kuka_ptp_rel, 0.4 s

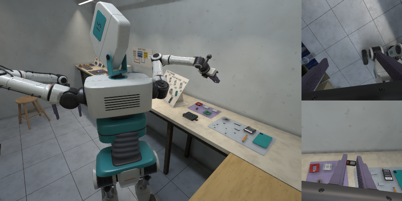R joints 112 11 68 124 113 66 -70, 147 -735 1132, 15 -81 -57, -98 -18 0, 24. L joints -5 112 4 138 104 -73 48, 288 327 915, 0 0 -100, 0 -100 0, 128. Torso joints 318. Base. Camera -702 77 1446, 86 -29 -42, -31 -95 2

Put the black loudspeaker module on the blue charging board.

R: PTP_REL {A1 -1.68, A2 -4.72, A3 -2.93, A4 -1.68, A5 -6.52, A6 -2.08, A7 10.01}
R: GRIP(22.0)
L: PTP_REL {A1 0.06, A2 -0.03, A3 -0.06, A4 0.00, A5 -0.01, A6 -0.02, A7 -0.02}
